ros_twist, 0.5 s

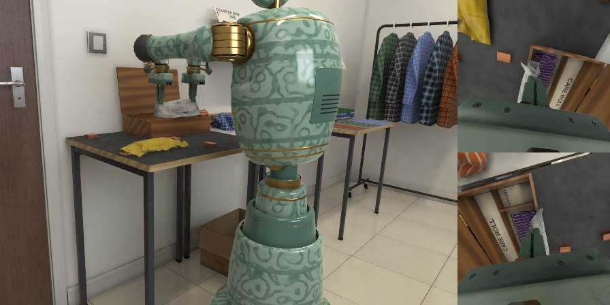R 587 -102 961, 4 0 -100, -100 -1 -4, 2. L 588 86 960, 4 1 -100, 100 -1 4, 3. Base. Camera -647 1052 1094, 64 -74 -22, -75 -66 4

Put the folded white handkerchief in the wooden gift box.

right_twist: {linear: {x: 0.038, y: 0.010, z: -0.070}, angular: {x: 0.00, y: 0.02, z: 0.00}}
right_gripper: {position: 0.004}
left_twist: {linear: {x: 0.033, y: 0.007, z: -0.071}, angular: {x: 0.00, y: 0.02, z: 0.00}}
left_gripper: {position: 0.004}
cmd_vel: {linear: {x: 0.000, y: 0.000}, angular: {z: 0.000}}
